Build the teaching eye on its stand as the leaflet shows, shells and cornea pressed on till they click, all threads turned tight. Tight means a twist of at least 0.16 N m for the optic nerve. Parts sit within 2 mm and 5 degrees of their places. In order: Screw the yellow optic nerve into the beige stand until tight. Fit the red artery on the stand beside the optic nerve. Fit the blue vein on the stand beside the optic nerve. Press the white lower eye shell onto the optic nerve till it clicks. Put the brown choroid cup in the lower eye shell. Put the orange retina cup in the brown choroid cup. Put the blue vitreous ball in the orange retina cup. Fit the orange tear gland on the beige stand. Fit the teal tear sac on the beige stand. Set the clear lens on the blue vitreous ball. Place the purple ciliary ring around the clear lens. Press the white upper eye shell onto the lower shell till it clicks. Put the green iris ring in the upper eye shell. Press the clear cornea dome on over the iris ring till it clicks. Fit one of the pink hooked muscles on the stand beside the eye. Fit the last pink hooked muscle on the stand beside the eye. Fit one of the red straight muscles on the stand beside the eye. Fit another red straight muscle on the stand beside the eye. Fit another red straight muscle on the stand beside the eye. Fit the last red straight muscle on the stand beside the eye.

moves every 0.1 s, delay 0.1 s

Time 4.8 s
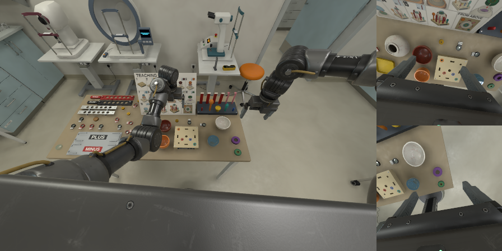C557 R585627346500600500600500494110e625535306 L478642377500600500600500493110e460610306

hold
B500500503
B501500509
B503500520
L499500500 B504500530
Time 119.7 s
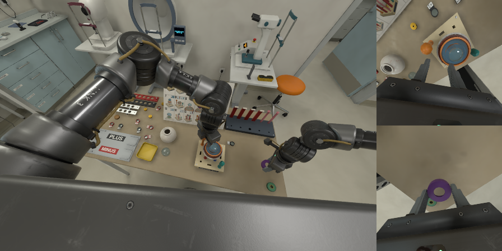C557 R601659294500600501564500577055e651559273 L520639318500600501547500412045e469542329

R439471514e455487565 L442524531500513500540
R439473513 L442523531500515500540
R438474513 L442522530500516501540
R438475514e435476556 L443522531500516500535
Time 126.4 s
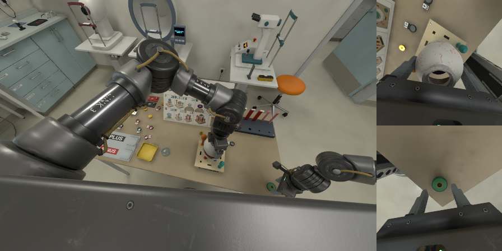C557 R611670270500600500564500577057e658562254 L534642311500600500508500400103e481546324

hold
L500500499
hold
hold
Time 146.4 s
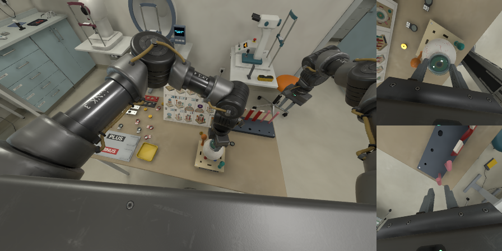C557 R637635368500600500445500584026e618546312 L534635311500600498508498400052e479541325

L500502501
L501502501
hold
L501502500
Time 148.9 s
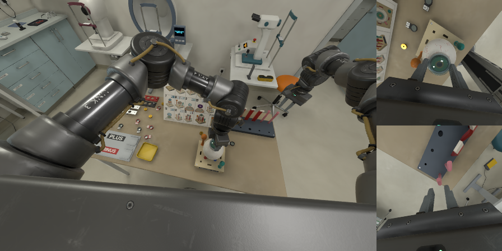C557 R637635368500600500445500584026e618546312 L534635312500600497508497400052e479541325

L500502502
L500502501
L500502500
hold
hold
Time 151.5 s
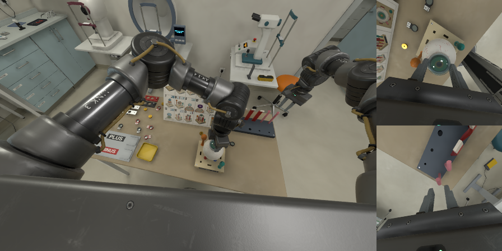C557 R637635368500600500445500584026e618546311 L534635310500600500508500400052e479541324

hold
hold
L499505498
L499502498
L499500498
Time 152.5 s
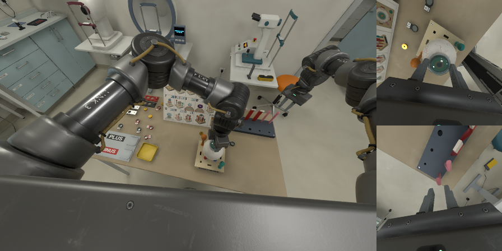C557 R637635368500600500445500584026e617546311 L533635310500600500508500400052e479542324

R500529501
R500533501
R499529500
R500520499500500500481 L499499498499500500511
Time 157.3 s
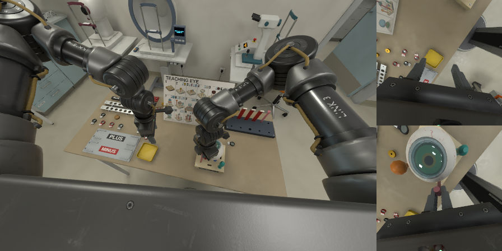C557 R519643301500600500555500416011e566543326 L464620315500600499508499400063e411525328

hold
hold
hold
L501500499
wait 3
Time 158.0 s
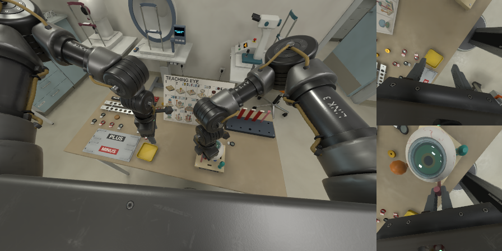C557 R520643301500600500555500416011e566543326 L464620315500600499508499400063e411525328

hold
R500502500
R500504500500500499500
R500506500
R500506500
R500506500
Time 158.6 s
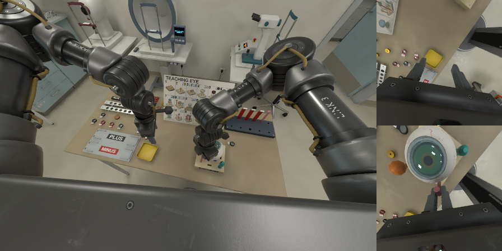C557 R519644301501600500555499416011e565544326 L464620315500600499508499400063e411525328

R500506499
R500506499
R500506499
R500505500
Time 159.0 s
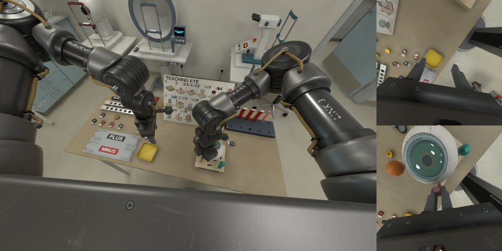C557 R519646301501600500555500416011e565546326 L464620315500600499508499400063e411525328

R500504500
R500503500
hold
hold
R500500500
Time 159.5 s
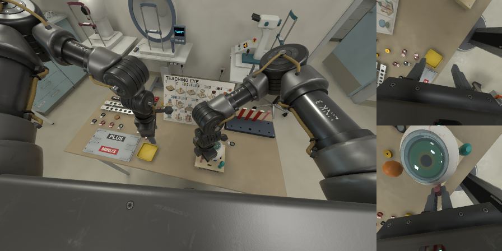C557 R519648301501600500555499416011e565548326 L464620315500600499508499400063e411525328

hold
hold
L500499500
R500500500500500500510
hold
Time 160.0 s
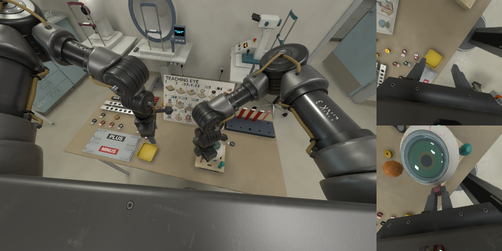C557 R519648301501600500555499416011e565548326 L464620315500600499508499400063e411525328

hold
hold
R500497500
R501490499
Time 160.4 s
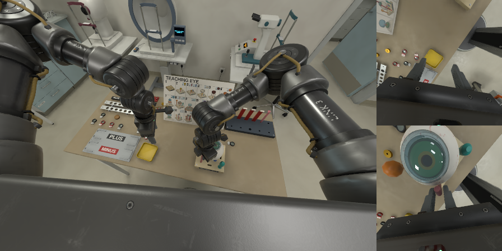C557 R519648301501600500555499416021e565548326 L464620315500600499508499400063e411525328

R502477501501502500500
R504460505501506500500
R509450511500511500500
R518452520500518500500
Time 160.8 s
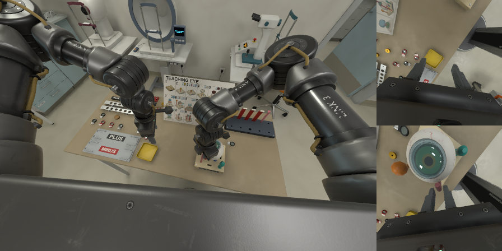C557 R520640301501600501553500415021e566541326 L464620315500600499508499400063e411525328

R528464529500527500505
R540479537500537500500
R547491540499545500500e559492489
R551500538500549500500e555500487
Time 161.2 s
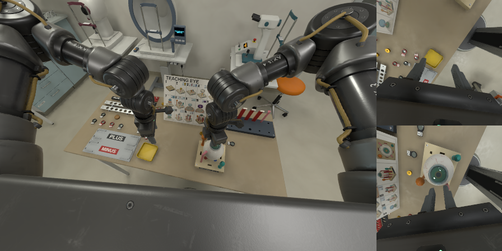C557 R529625312501600500522500403024e581528323 L464620315500600499508499400063e411525328

R551504535500550500500e552502485
R551505531501550500500
R552504530500551500500
R553504528500550500500
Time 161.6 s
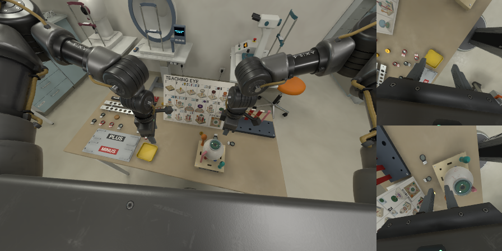C557 R548625325500600499458499409026e602528318 L464619315500600499508499400063e411525328

R555505527500550499500
R555505527501550499500
R554504527501550499500
R553503526501550500500e526506483
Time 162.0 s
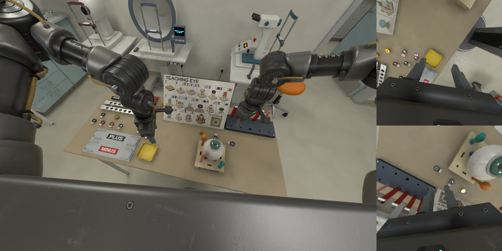C557 R569627336500600499411500455026e617532311 L464619315500600499508499400063e410525328

R553503526501550500500e520505486
R554503528501551499500
R554503529500550499500
R555503531500549499500
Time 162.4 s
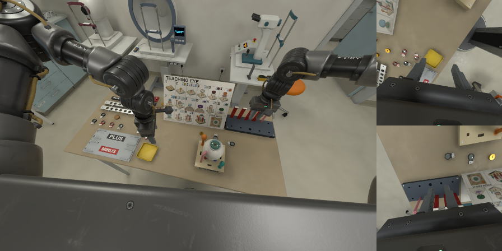C557 R589629347500600499402500520026e626535305 L464620315500600499508499400063e411525328

R556503534501545500500
R557503537501538499500
R553504537501529499500
R546508534500519499500
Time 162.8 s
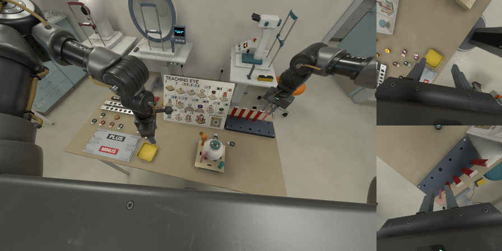C557 R611630359499600500431500572026e627539305 L464620315500600499508499400063e411525328

R535511527500510499500
R520512517
R508510509501500499500
hold
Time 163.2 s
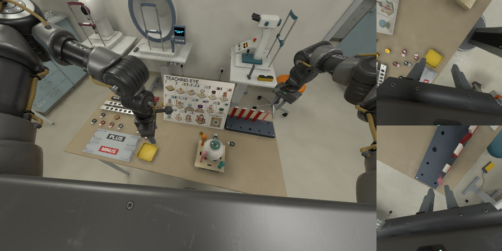C557 R625634370500600499446501584026e616545312 L464620315500600499508499400063e411525328

hold
hold
hold
hold
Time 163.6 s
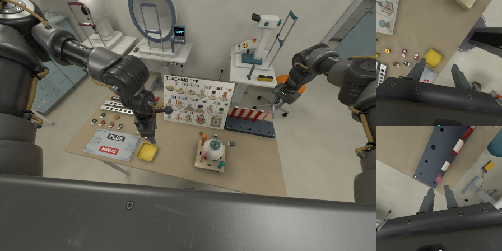C557 R626635371500600500445500584026e615547313 L464620315500600499508499400063e411525328

hold
hold
hold
hold
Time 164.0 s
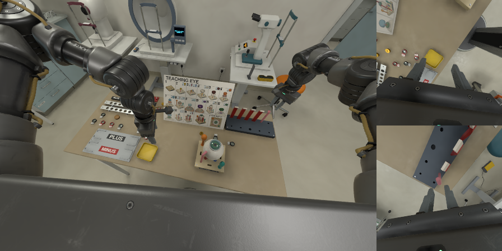C557 R626635371500600500445500583026e616547313 L464620315500600499508499400063e411525328

R500509500
R500518500
R499530500
R500533501
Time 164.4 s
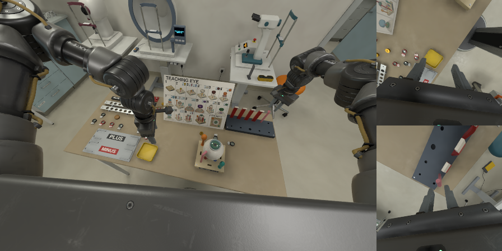C557 R626639371500600500445500583026e615549313 L464620315500600499508499400063e411525328

R500530500
R500520500500500500481
R500510499
hold
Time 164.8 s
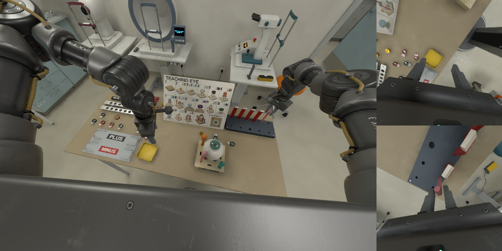C557 R625650371500600499445501583015e611557314 L464620315500600499508499400063e411525328

hold
R500500500
R500493500
R500484500
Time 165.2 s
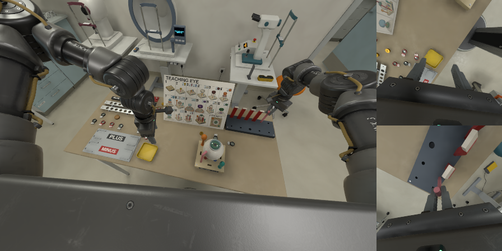C557 R625650371500600500445500583011e611558315 L464620315500600499508499400063e411525328

R499472499
R497466495
R489473487
R479485479e529481481
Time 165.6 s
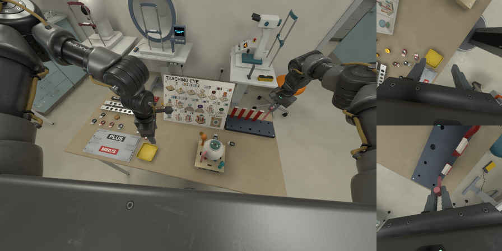C557 R625640370501600500445500583011e615551313 L464620315500600499508499400063e411525328

R465496470e531488480
R454500465e526492481
R446501461
R443500461
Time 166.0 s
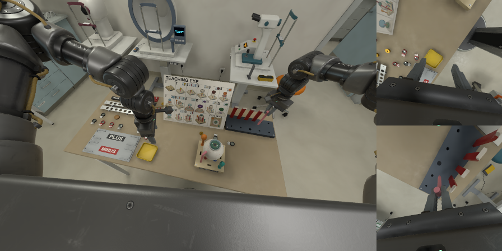C557 R611638358501600500445500583011e626545305 L464620315500600499508499400063e410525328

R442499462
R443500463e495495504
R442501463e489492510
R442501464e483495514
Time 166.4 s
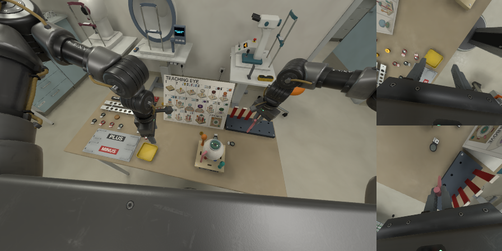C557 R590638344501600501445500583011e628545304 L464620315500600499508499400063e411525328

R441501464e478503516
R440501465e472505520
R440502466e464498524
R442503468e457494526
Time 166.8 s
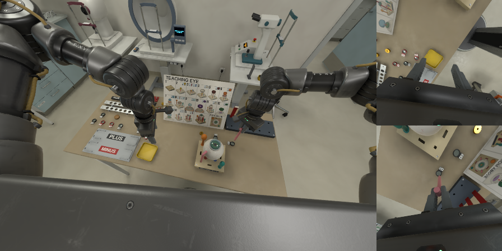C557 R568637330500600500445500583011e621544309 L464619315500600499508499400063e411525328

R450507473e459499523
R458510478
R474513486
R488510493
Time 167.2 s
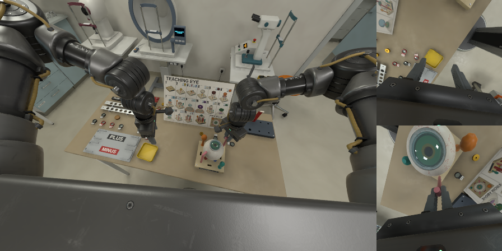C557 R550642321501600500445501583011e605545318 L464621315500600499508499400063e411526328

R498507498
hold
hold
hold
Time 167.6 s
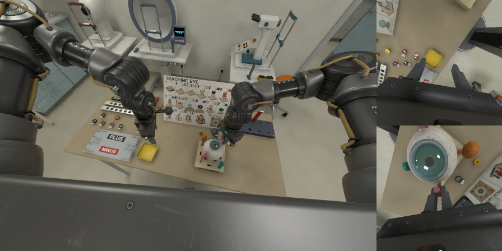C557 R548644320500600500445500583011e602548319 L464621315500600499508499400063e411526328

hold
R500500501
R502501501
R502503501
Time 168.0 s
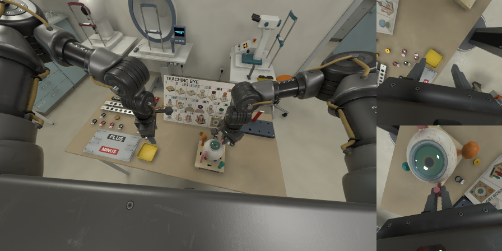C557 R548644320500600500445500583011e602548319 L464621315500600499508499400063e411526328

R501505500
R500506500
R500506500
R500505500
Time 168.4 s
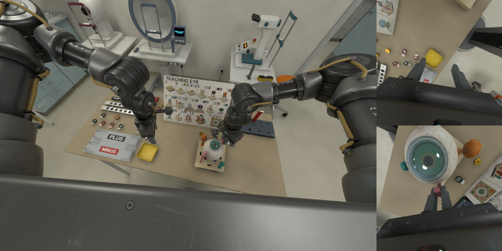C557 R548646320500600500445500583011e602549319 L464621315500600499508499400063e411526328

R500505500
R500505500
R500505500
R500504500
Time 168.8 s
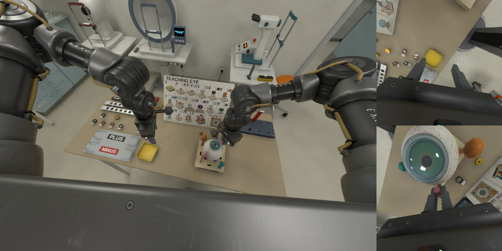C557 R548648320500600500445501583011e602551319 L464621315500600499508499400063e411526328

hold
hold
R500501499500500500510
hold
hold
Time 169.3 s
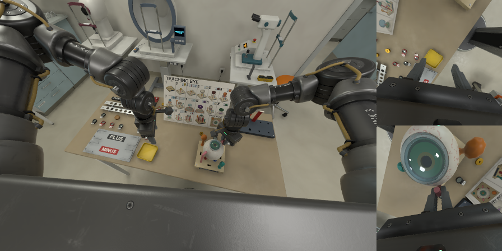C557 R548648320500600500445500583011e602552319 L464621315500600499508499400063e411526328

hold
R500498500
R500491501
R500482502
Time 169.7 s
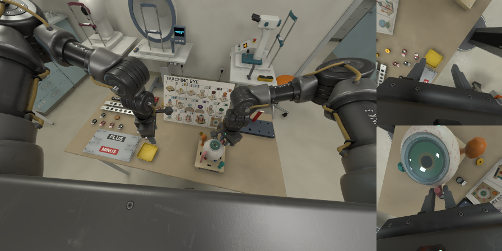C557 R548648320500600500445501583021e602552319 L464621315500600499508499400063e411526328

R501469506
R503459512
R511460524
R520470534500498500512e513473492
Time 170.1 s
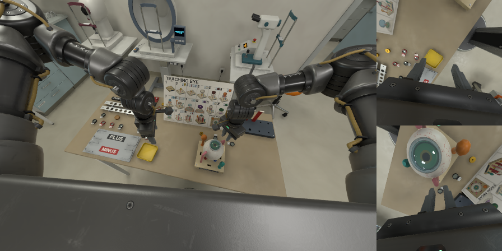C557 R549636323500600500445500583021e603544319 L464621315500600499508499400063e411526328

R531483545500493500500e518480490
R538491551500486500500
R542497554500478500500
R543500554500473500500
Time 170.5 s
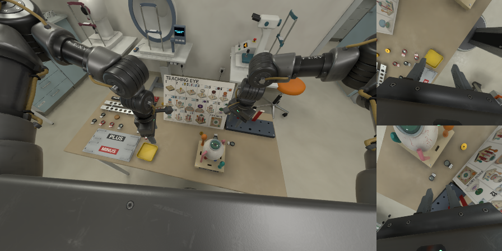C557 R561629340500600499435500576033e609535315 L464620315500600499508499400063e411525328

R543503553501469500500
R542503553501469500500
R542503553501469500500
R541503554501471500500
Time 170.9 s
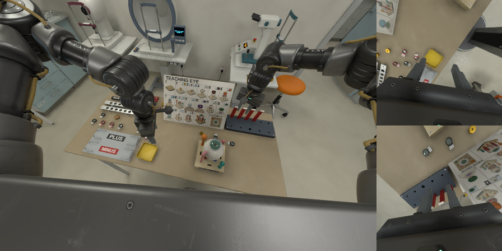C557 R577630361500600499411500546033e610534315 L464620315500600499508499400063e411525328

R535505548501478499500
R527508539501486499500
R517510523
R508511511
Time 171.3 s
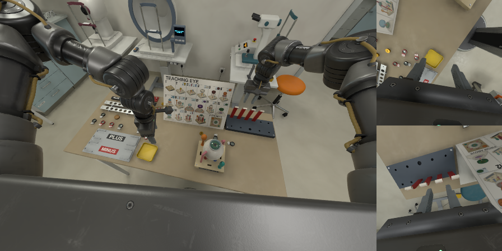C557 R589632378500600499402500521033e600538320 L464620315500600499508499400063e411525328

R502508503
hold
hold
hold
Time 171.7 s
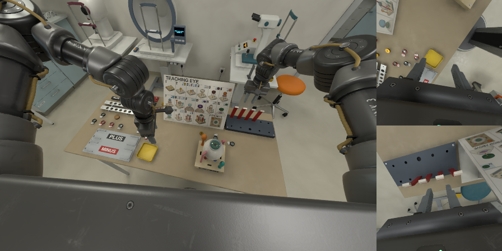C557 R591634379500600500402500520033e596541321 L464620315500600499508499400063e411525328

hold
hold
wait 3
R497502498500499500500
R495503497
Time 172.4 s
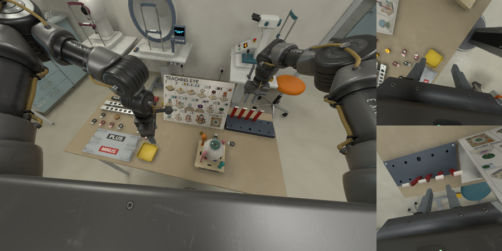C557 R590634379500600500402500521033e596541321 L464620315500600499508499400063e411525328

R495505497
R497505498
R498504499
R499502500
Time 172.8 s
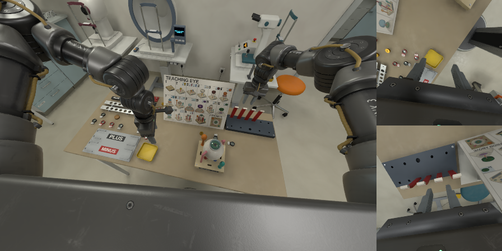C557 R589636378500600500402500520033e597542321 L464620315500600499508499400063e411525328

hold
hold
hold
R500507500
R500516500
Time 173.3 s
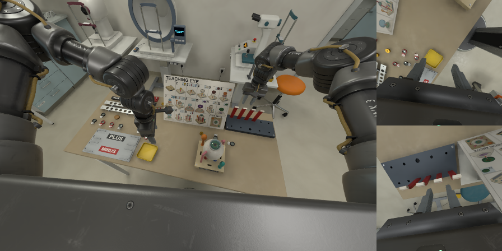C557 R589636378500600500402500520033e597542321 L464620315500600499508499400063e411525328

R500527500
R500532500500500501500e493531503
R500529500e494529500
R500520499500500500480
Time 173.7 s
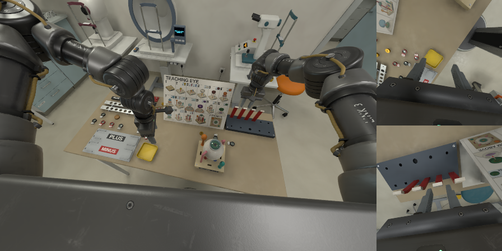C557 R589645379500600500402500520033e595549322 L464620315500600499508499400063e411525328

R500510500
hold
hold
R500498500
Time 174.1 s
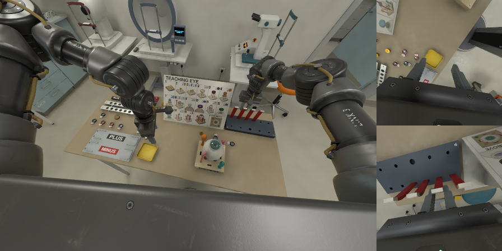C557 R589650379500600500402500519022e593554322 L464620315500600499508499400063e411525328

R500491500
R500480500
R499461497500498500500
R497446493500493500500
